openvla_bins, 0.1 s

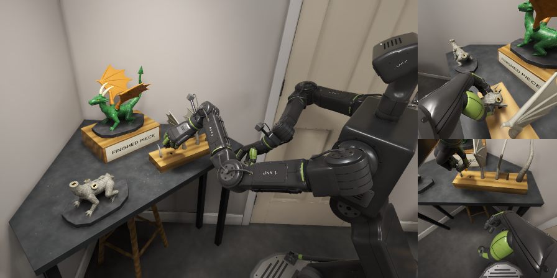R 132 121 1085, -39 92 -2, -53 -21 82, 40, tips 15 20 124, 23 74 125, 6 74 125, -10 40 66, -21 39 60. L -153 15 1142, -30 51 81, 83 -28 49, 25, tips 14 -25 124, 24 -64 126, 6 -66 124, -10 -42 58, -21 -41 53. Base. Camera 771, 8 -83 -55

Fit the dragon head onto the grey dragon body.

128 128 128 128 128 128 106 128 128 128 128 128 128 128 128 128 128 128 128 128 128 128 128 125 122 124 140 127 26 128 128 128 128 128 128 128 128 128 128 128 128 128 128 128 128 128 128
